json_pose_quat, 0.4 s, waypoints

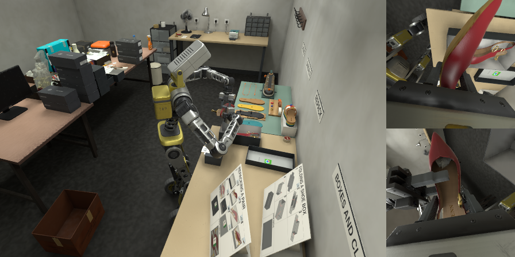R 370 11 229, -13 96 -24, -14 -26 -96, 59. L 396 42 222, -15 -25 -96, 81 -58 2, 41. Base. Camera -133 -1363 1141, 16 79 -59, 98 -21 -1
{"right": {"position": [0.370, 0.011, 0.229], "rotation": [0.610, -0.787, 0.016, 0.096], "gripper": 0.059}, "left": {"position": [0.396, 0.042, 0.222], "rotation": [0.078, 0.880, 0.451, -0.126], "gripper": 0.041}, "base": [0.000, 0.000, 0.000]}

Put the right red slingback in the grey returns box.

{"right": {"position": [0.394, -0.089, 0.246], "rotation": [0.571, -0.818, 0.029, 0.070], "gripper": 0.075}, "left": {"position": [0.400, 0.040, 0.218], "rotation": [0.077, 0.887, 0.439, -0.121], "gripper": 0.001}}
